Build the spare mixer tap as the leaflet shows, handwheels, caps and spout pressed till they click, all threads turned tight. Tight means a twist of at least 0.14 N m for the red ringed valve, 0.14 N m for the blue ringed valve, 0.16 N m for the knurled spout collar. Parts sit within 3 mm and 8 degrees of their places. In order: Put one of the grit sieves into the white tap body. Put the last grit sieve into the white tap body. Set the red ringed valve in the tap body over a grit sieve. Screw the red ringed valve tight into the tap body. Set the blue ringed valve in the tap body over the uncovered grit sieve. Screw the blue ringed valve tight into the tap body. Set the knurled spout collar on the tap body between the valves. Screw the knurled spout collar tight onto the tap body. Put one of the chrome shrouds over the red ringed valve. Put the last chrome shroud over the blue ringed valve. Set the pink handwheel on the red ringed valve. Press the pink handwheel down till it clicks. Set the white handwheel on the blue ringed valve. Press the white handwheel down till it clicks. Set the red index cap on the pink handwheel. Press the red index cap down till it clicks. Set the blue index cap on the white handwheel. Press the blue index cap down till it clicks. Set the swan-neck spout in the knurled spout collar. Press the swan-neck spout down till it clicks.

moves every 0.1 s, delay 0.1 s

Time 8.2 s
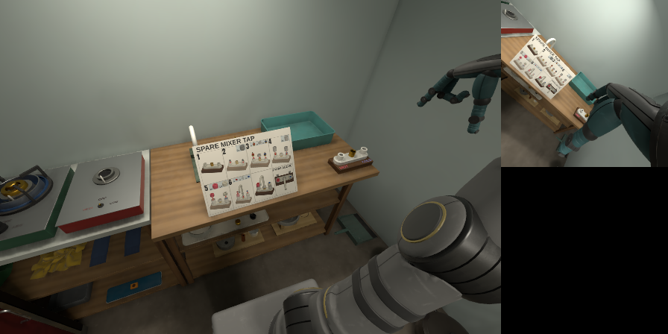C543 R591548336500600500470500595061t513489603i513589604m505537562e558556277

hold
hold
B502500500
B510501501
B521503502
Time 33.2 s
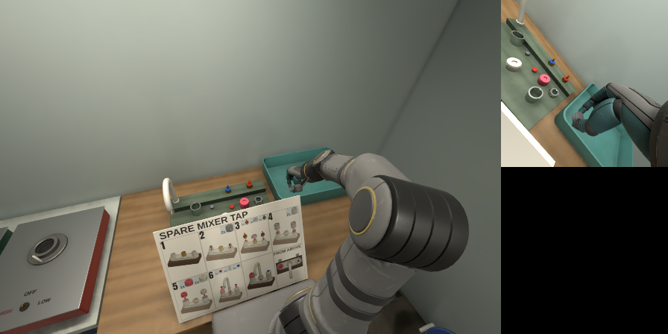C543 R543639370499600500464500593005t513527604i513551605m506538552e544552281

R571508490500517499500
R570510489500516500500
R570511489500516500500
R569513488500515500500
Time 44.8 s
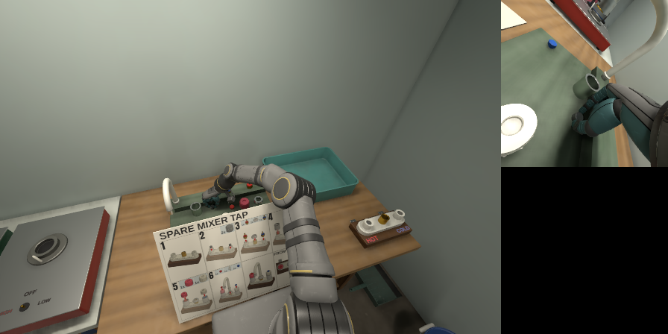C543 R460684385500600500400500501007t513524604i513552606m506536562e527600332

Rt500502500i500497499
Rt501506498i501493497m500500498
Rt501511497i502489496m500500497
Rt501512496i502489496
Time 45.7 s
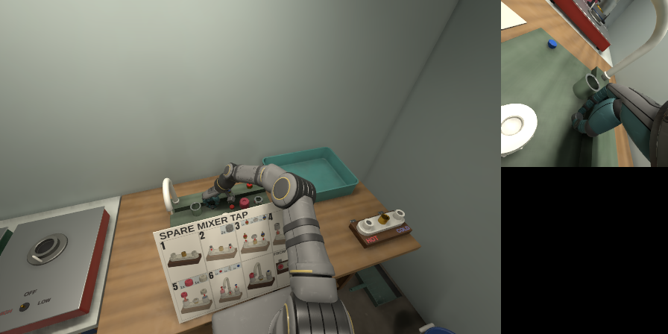C543 R460684385500600500400500501005t513526604i514550605m506537556e527600332

hold
Rm500500498
hold
R501499500
Rm500501499
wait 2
R501492500
R503483501500502500500
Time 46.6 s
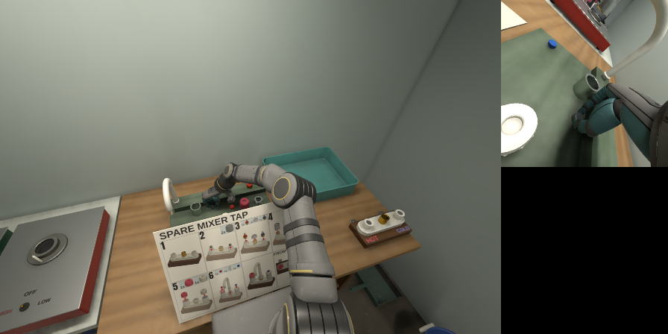C543 R460684385500600500400500501005t513526604i514550605m506538553e527600332

R513470505500505500500
R525461508500509500500
R540458513500512500500
R551461515499515500500
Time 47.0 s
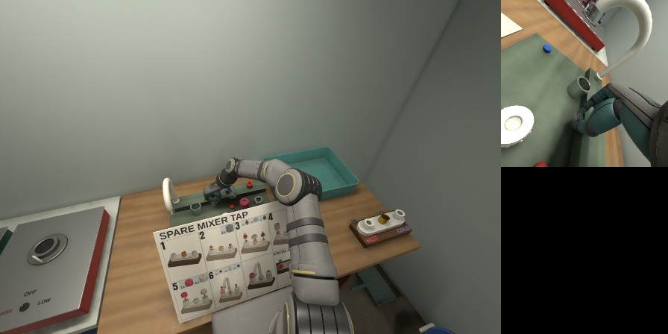C543 R465674387500600501400500507005t513526604i514550605m506538553e533591330

R559468515499517500500t502512497m500500499
R563474514499519500500
R566479513500520500500
R568482511500521500500
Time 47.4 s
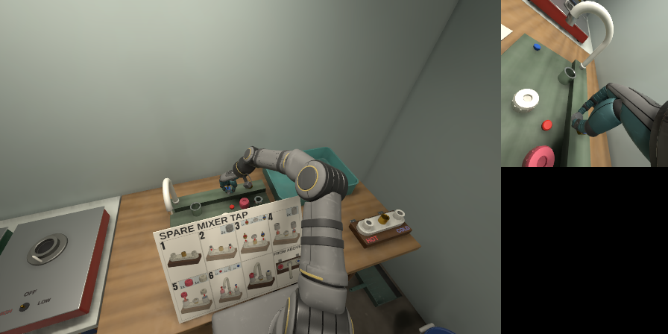C543 R484663392500600500404500527005t513526604i514550605m506538553e543582324

R569485510500522500500
R570487508500524500500
R570490506500525500500
R571492504500526500500
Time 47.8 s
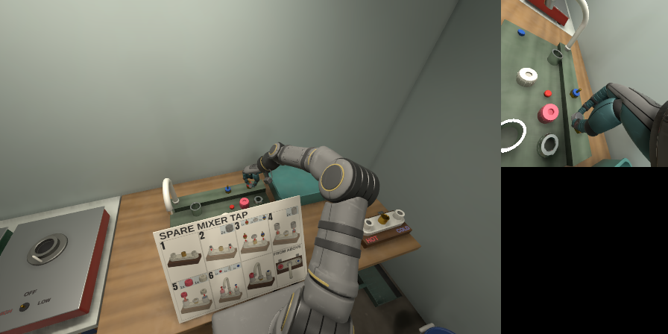C543 R507658395500600500414500551005t513526604i514550605m506538552e552575316

R570493503499526500500
R571494502499526499500
R571495500500527499500
R571496498500527499500
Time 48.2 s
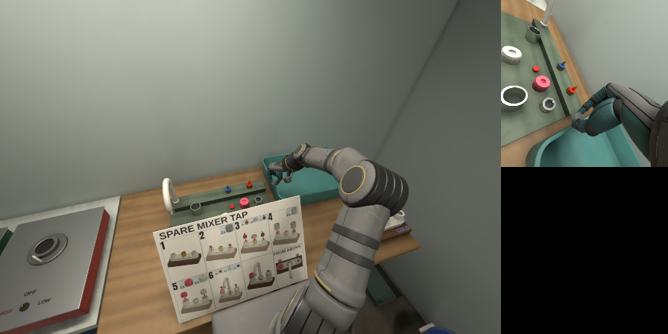C543 R531656396500600500434500575005t513526604i514550605m506538552e557571309

R571498496500528500500
R570499495500528500500
R570499494500528500500
R570500493500528500500
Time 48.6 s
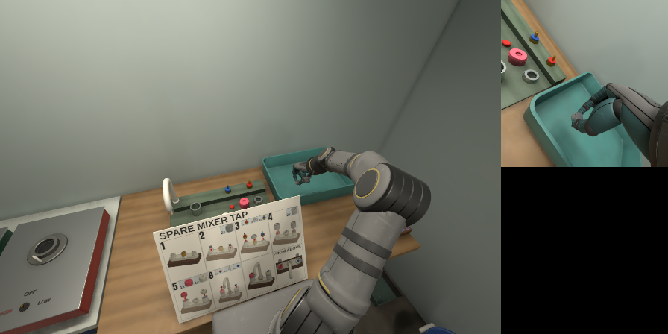C543 R555655395500600500461500592005t513526604i514550605m506538552e560569304

R570500491500527500500
R570501489500527499500
R569502487500526499500
R569503486500526499500
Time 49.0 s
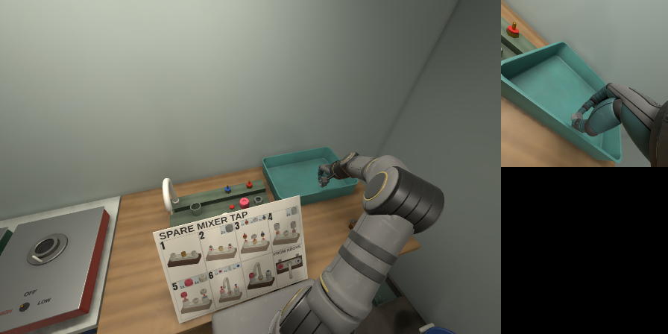C543 R578656391500600500492500600005t513526604i514550605m506538552e562568302

R569504484500525500500
R568504482500525500500
R567504480500524500500
R567505479500523499500
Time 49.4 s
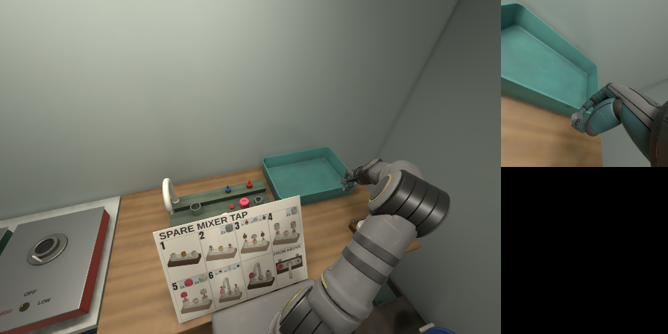C543 R601657386499600500521500598005t513526604i514550605m506538552e565571302

R566506477500521499500
R565507475500520499500
R564508472500518500500
R561508471500517500500
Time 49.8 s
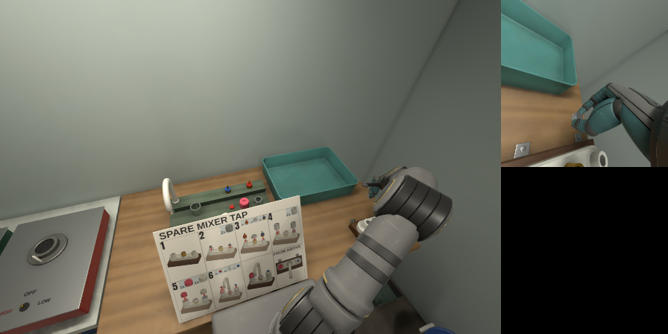C543 R624659378500600500545500589005t513526604i514550605m506538552e570575302

R554509472500514499500
R545510475499511499500
R531509482500507499500
R520508488500505500500
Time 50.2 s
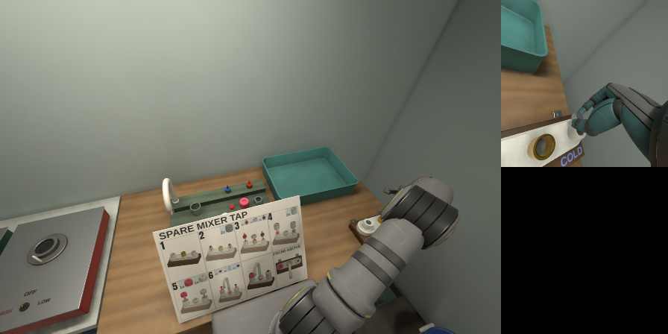C543 R642662369500600500558500581005t513526604i514550605m506538552e575581301

R509506494
R504503497
hold
R499500500500500499500
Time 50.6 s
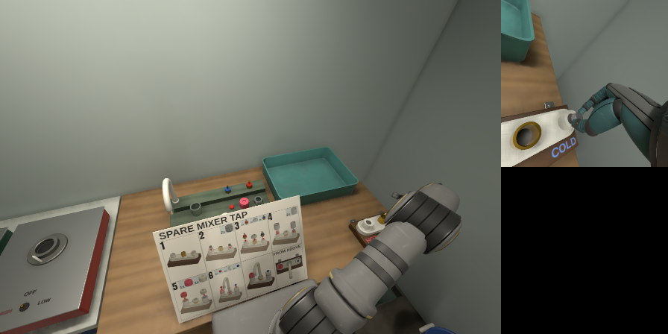C543 R645664366500600500561500579005t513526604i514550605m506538552e576582301

hold
R499499501
hold
R500500501
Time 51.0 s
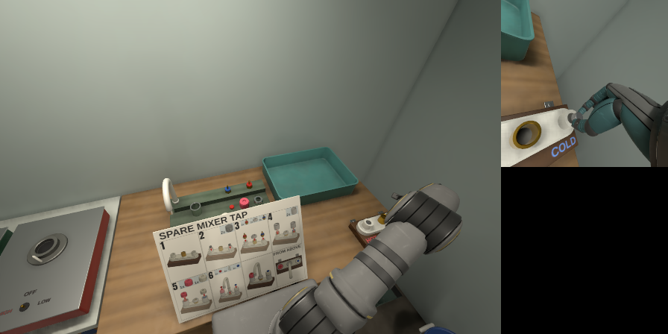C543 R645664366500600500561500579005t513526604i514550605m506538552e576582301

R499502502
R499503503
R499504503
R500504502
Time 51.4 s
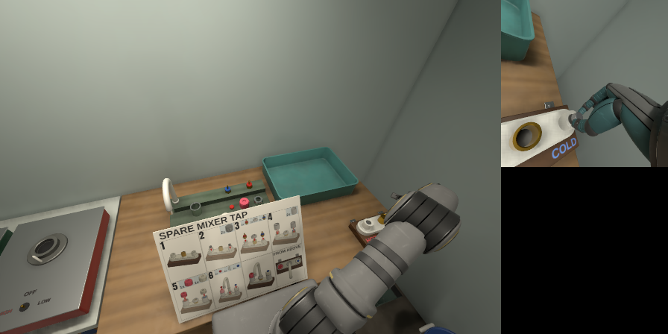C543 R645665367500600500561500579005t513526604i514550605m506538552e576583301

R500504501
R500504500
R499505500
R499504500t503512497i501490497
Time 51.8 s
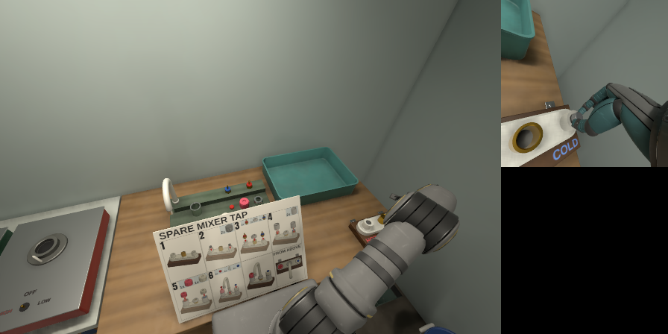C543 R645667367500600500561500579005t513526604i514550605m506538552e577584302

hold
hold
hold
hold
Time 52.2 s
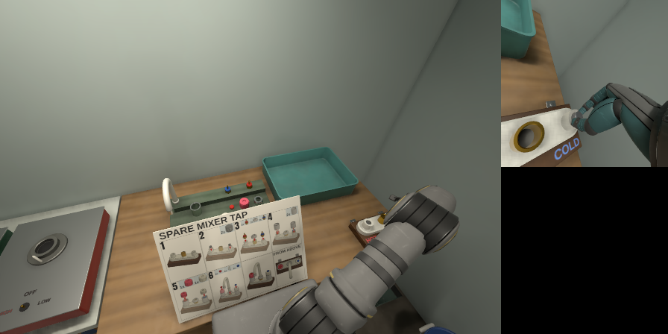C543 R645667367500600500561500579005t515527604i513551606m506538552e577584302

Rt500510497i502488496
R499500501
hold
hold
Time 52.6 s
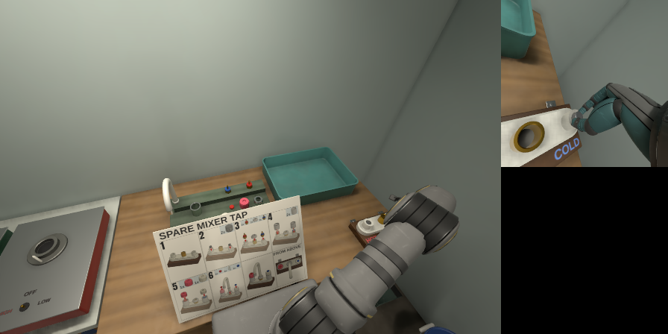C543 R645667367500600500561500579005t514527604i513551606m506538552e577584302

Rt500505498i501494498
Rt501500500i500499500
Rt501499500i500501500
Rt501499500i500502500
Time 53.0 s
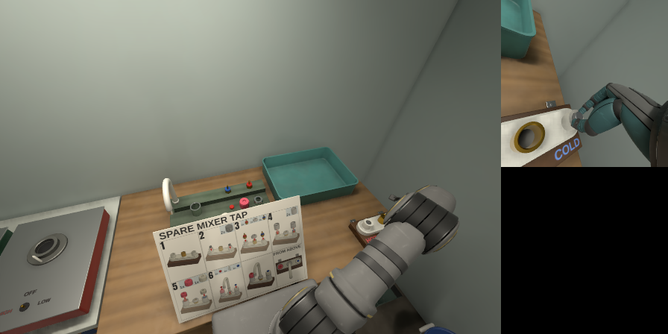C543 R645667367500600500561500579007t514525604i513552606m506538552e577584302

Rt500498500i500502500
Rt500498500i500503500
Rt499496500i500505500m500499504
Rt499498500m500499505
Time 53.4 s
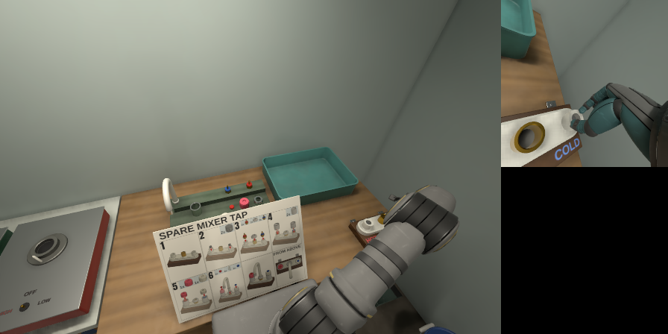C543 R645667367500600500561500579011t514523604i513555606m506537553e577584302

Rm499500506
Rt499500500m499500505
Rm500500502
Rm500500502
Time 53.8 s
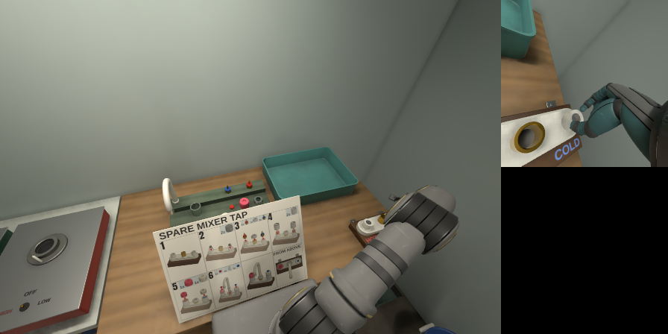C543 R645667367500600500561500579013t513521604i513558606m505536560e577584302

Rm500500502
hold
Rm500500502
hold
R499498500t500497500i500502499
R499492500t500493500i500506499
R497483500i500506500
R492467500
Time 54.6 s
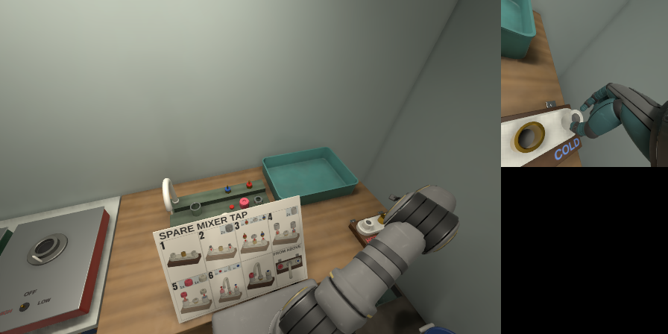C543 R645666367500600500561500579019t513517604i513562605m505536562e576583301

R484452499
R473444499500499500500
R462444498
R453449499499498501500
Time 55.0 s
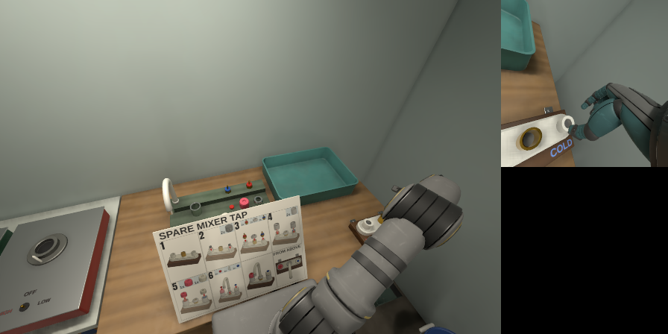C543 R639651367501600500560499580023t513515604i513564605m505536562e568571298

R445454500
R439461503
R435468505500499500500
R433476507500498500500
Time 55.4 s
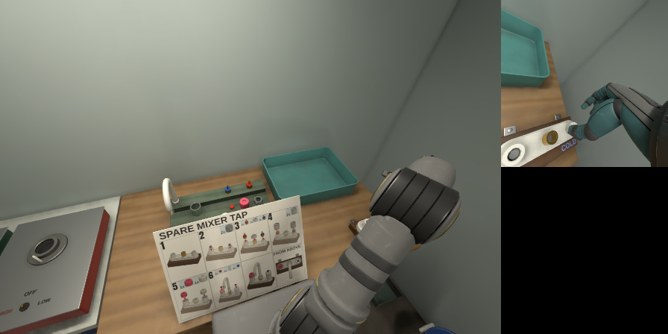C543 R621636367500600500559500581023t513515604i513564605m505536562e553559294

R431481508
R430487511499498501500
R429492513
R429497515500498501500
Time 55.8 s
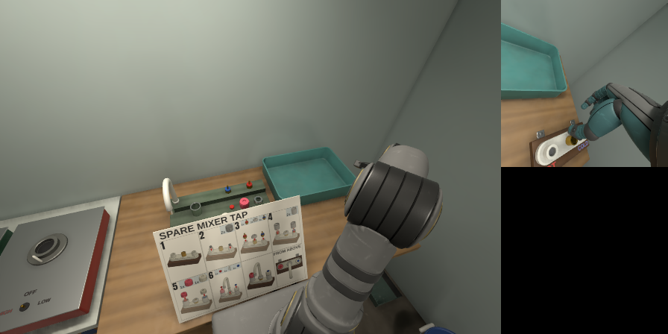C543 R598630370500600500558500582023t513515604i513564605m505536562e541553288

R430501516500498500500
R431505518500498500500
R431508519500498500500
R432512521
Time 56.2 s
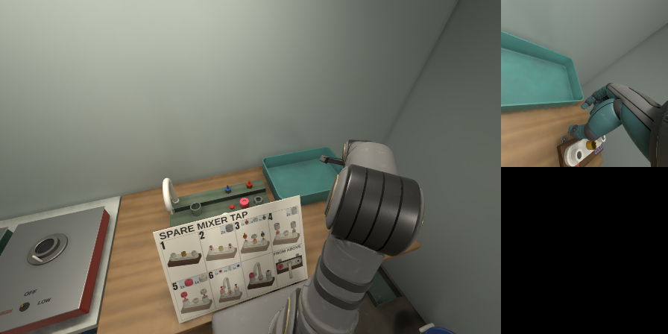C543 R575630375500600500556500583023t513515604i513564605m505536562e534551286

R432515522500498501500
R434518523
R435520524500498501500
R436522525e485511525
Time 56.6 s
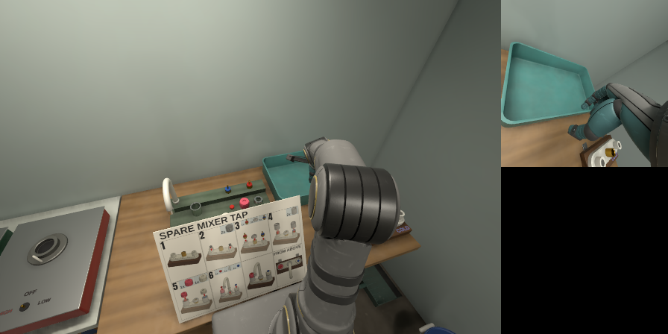C543 R552635382500600500554500584023t513515604i513564605m505536562e529553291

R437524527500498500500
R439526528
R441528529
R442530529501499501500
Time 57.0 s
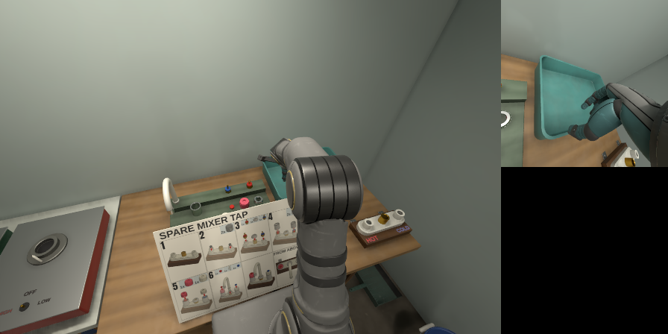C543 R531643391500600499552500585023t513515604i513564605m505536562e522558302

R443532530501498501500
R445534531
R448535532
R456534530500499500500
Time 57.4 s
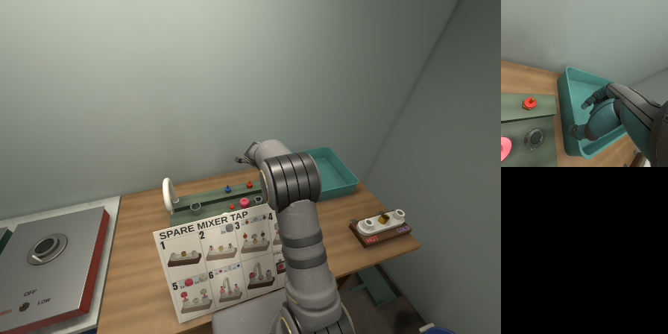C543 R512654402500600500551500586023t513515604i513564605m505536562e514569313

R464530526
R476524519
R486518512
R494511506
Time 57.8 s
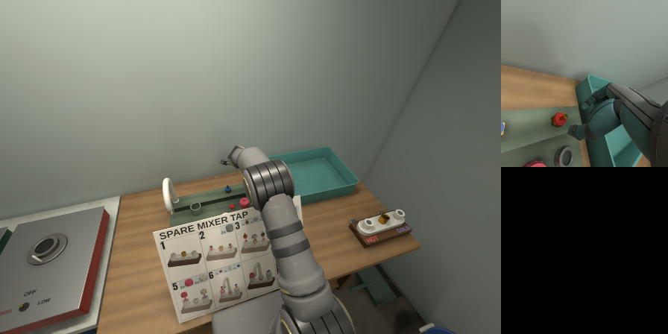C543 R500664410500600499551501586023t513515604i513564605m505536562e509580320

hold
hold
hold
hold
hold
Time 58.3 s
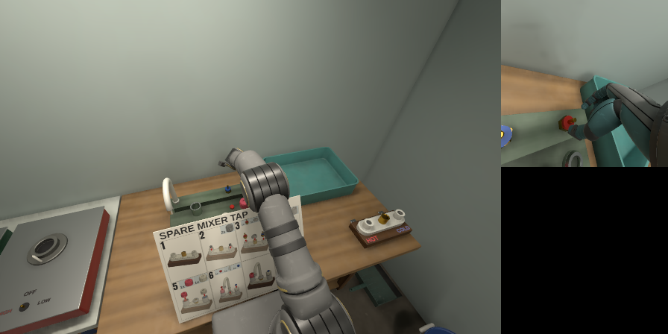C543 R499666411500600500550500586023t513515604i513564605m505536562e508581321

R501499500
R502499500
hold
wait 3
R501506500
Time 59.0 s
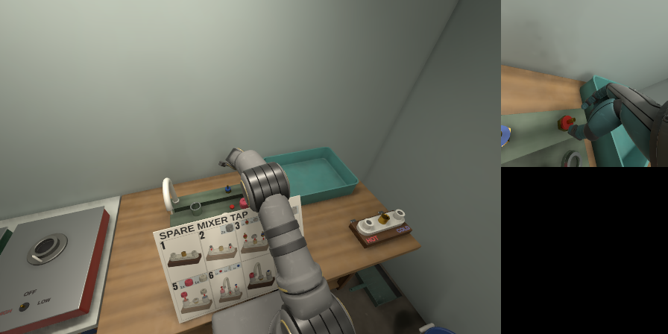C543 R500666411500600500550500586023t513515604i513564605m505536562e508581321

R501513499
R502521499
R502524499
R502521500501499500500
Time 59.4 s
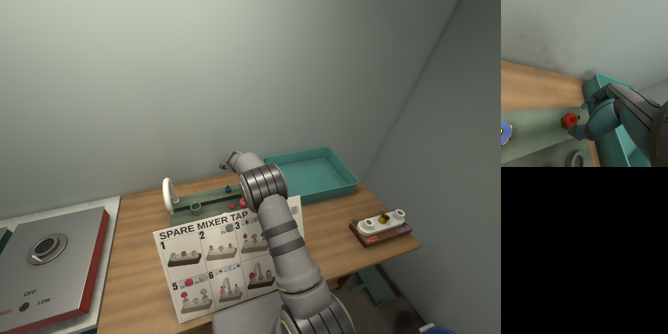C543 R500672411500600500550500586023t513515604i513564605m505536562e507584322

R501516500
hold
R500504500500500500500
hold
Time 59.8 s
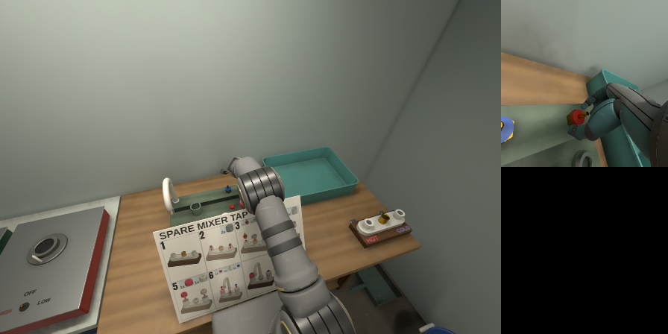C543 R500676411500600500550500587023t513515604i513564605m505536562e506586323

Rt500503500i500497500
Rt500505500i500495500
Ri500495500
Rt500504500i500494500
Rt500504500i500495500
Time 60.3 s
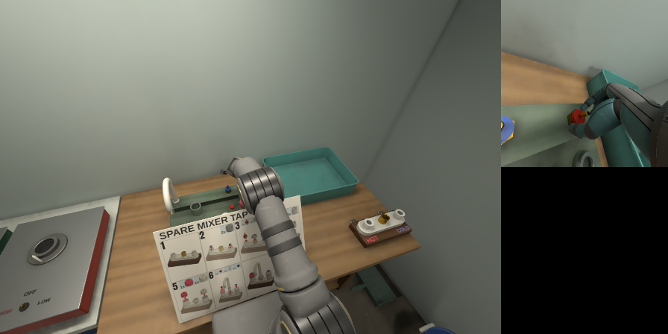C543 R500676411500600500550500587016t513519604i513560606m505536562e506586323

Ri500494500
Rt500504500i500494500
Rt500502499i500497499
Rt500508498i501492497m500500499
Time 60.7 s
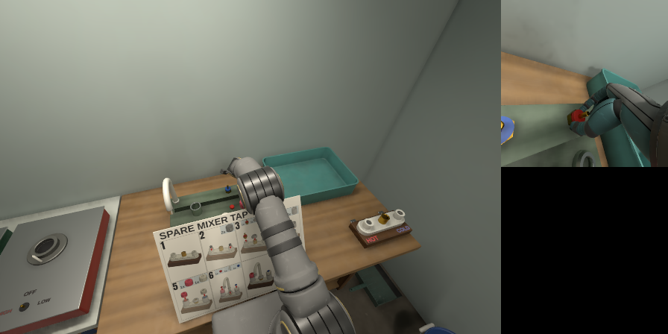C543 R500676411500600500550500587012t513521605i513555606m505536562e506586323

Rt501513496i502488495m500500497
Rt501515496i502486495
Rt501515496m500500497
Ri502487496m500500497
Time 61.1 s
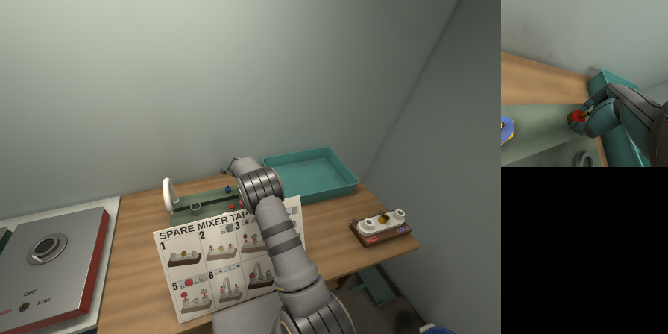C543 R500676411500600500550500587010t513522604i513554605m505537559e506586323

hold
Rm500500497
hold
hold
R501494500m500500498
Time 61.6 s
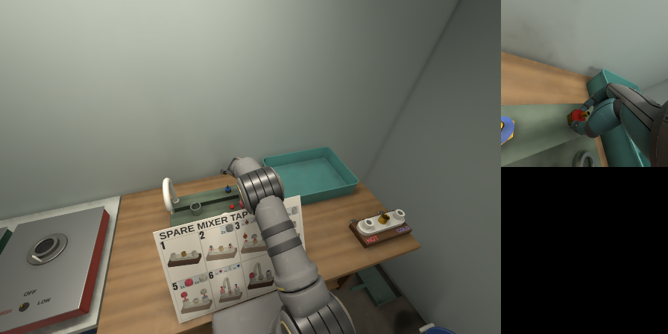C543 R500676411500600500550500587010t513522604i513554605m505537556e506586323

R501487499
R502475498500499500500
R503464496500497500500m500501498
R508453491500494500500
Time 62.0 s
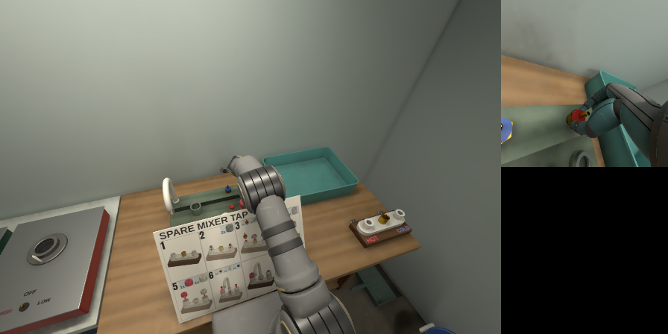C543 R501671410500600500549500587010t513522604i513554605m505537554e508582321

R514446484500491500500
R522444476500489500500
R528445470500487500500
R534449466499485500500
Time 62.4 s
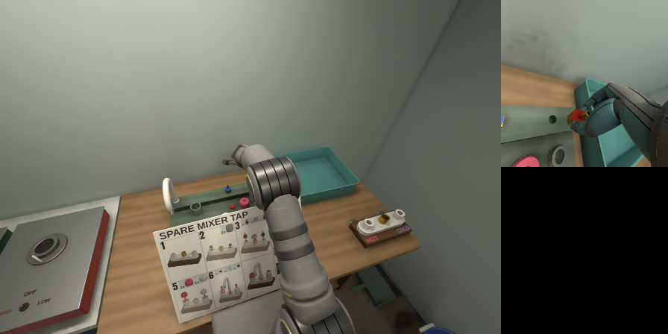C543 R505654405500600501540499592011t513522604i513554605m505538552e515567311

R539453463499484500500
R543459461499483500500
R547464460500482500500
R551470461500481500500
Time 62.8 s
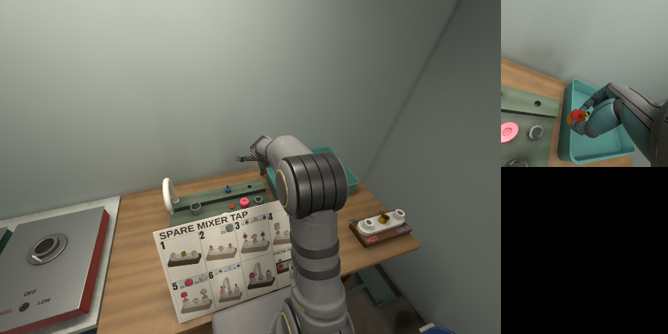C543 R518638392500600500522500597011t513522604i513554605m505538552e527554295

R555475462499481500500
R558480463499481500500
R560485464499480500500
R562490466500480500500
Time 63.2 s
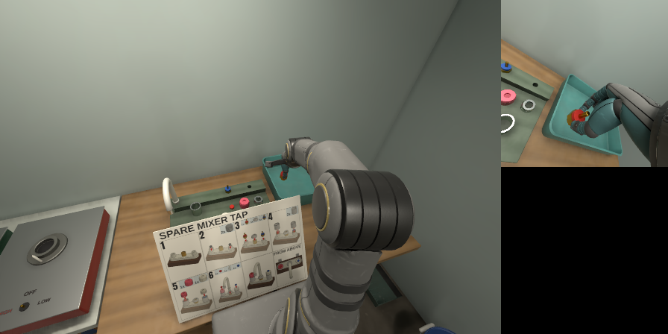C543 R536630379500600500501500600011t513522604i513554605m505538552e533550281

R563493469501480500500
R564497471501480500500
R565500472500481500500
R565504472500482500500
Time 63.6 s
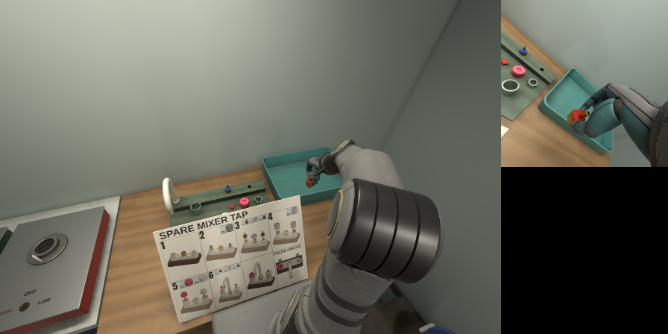C543 R557628368500600500478500598011t513522604i513554605m505538552e536550279

R565507473500483500500
R565509473500485500500
R564510474500487499500e537511511
R557510476500489499500e535512509
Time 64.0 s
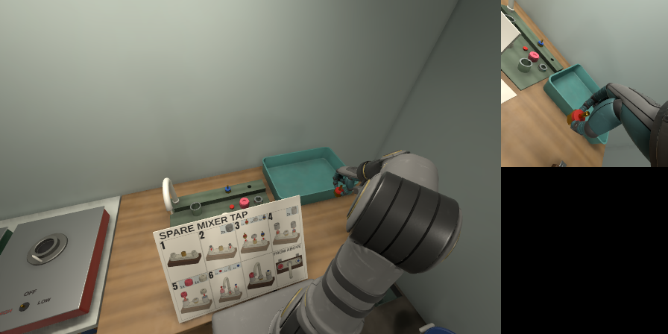C543 R579631359499600500460500592011t513522604i513554605m505538552e546553284

R548509479500491499500
R535508485500494500500
R523507490
R512505495
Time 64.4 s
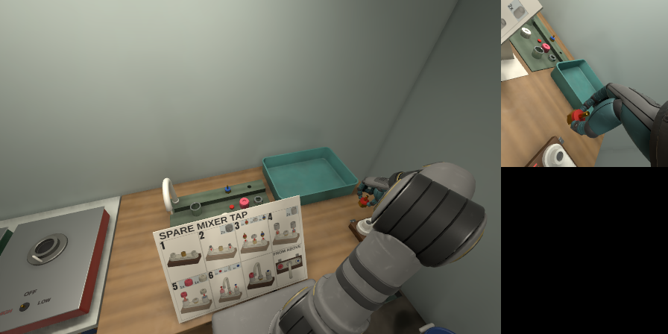C543 R594634352499600500451499587011t513522604i513554605m505538552e555557286

hold
hold
hold
hold
hold
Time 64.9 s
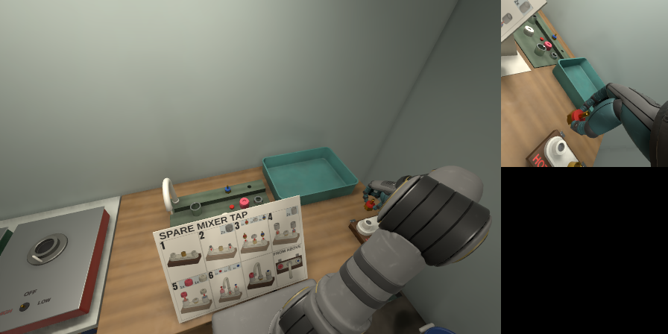C543 R597635351500600500451500587011t513522604i513554605m505538552e556557286

hold
R498500501
hold
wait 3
B500496500
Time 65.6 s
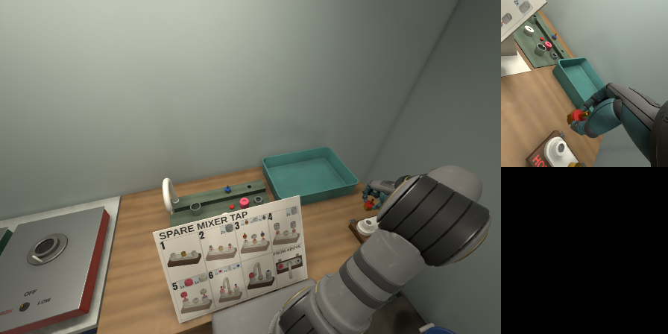C543 R596635351500600500451500587011t513522604i513554605m505538552e556557286

B500484500
B501469500
R504501502499499500500 B501462501
B500467501
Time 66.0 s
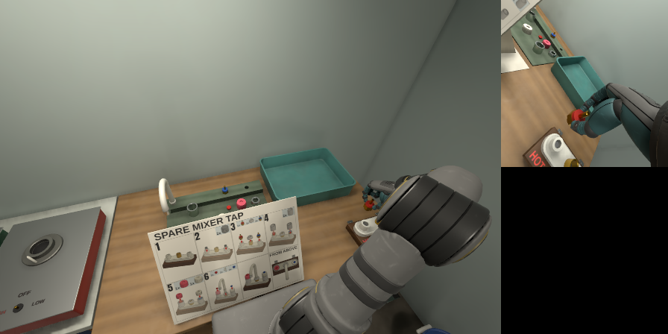C543 R597635352500600500451500587011t513522604i513554605m505538552e558557287

B500482500
hold
hold
hold
